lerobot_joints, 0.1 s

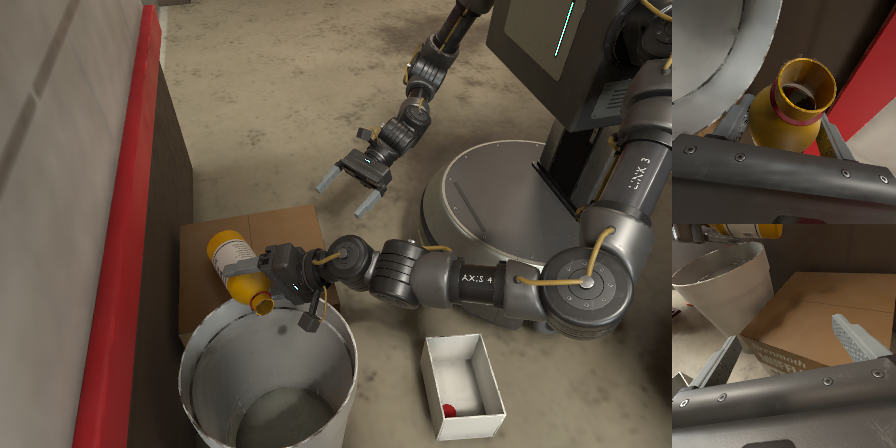R joints 17 20 -65 104 21 -31 -158, 515 7 357, 79 53 -31, 56 -83 0, 110. L joints 53 43 -72 85 -5 -22 -14, 738 260 442, 86 -32 -40, 40 -7 91, 70. Torso joints 285. Camera 675 772 1093, -13 -68 -72, -98 21 -2
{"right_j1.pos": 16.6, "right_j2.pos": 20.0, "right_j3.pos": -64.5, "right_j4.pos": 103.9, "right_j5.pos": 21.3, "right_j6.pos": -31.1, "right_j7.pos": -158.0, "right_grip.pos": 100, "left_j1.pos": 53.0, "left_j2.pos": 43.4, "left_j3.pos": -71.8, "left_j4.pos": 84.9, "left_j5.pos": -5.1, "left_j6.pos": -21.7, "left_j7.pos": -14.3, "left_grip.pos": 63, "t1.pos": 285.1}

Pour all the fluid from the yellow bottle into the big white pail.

{"right_j1.pos": 16.6, "right_j2.pos": 20.0, "right_j3.pos": -64.5, "right_j4.pos": 103.9, "right_j5.pos": 21.3, "right_j6.pos": -31.2, "right_j7.pos": -158.0, "right_grip.pos": 100, "left_j1.pos": 52.5, "left_j2.pos": 47.8, "left_j3.pos": -74.7, "left_j4.pos": 97.9, "left_j5.pos": -5.4, "left_j6.pos": -32.3, "left_j7.pos": -21.9, "left_grip.pos": 55, "t1.pos": 285.1}
